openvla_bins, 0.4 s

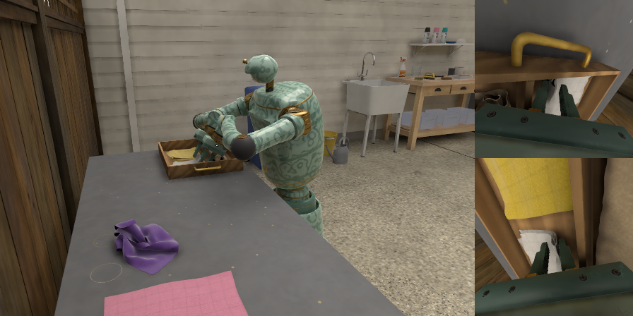R -189 -8 1603, -46 89 6, 81 39 44, 20. L -152 26 1506, -51 84 20, -81 -40 -43, 22. Base. Camera 563, 0 -94 -33

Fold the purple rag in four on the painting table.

129 127 128 128 128 127 51 129 126 128 128 128 127 51 128 128 128
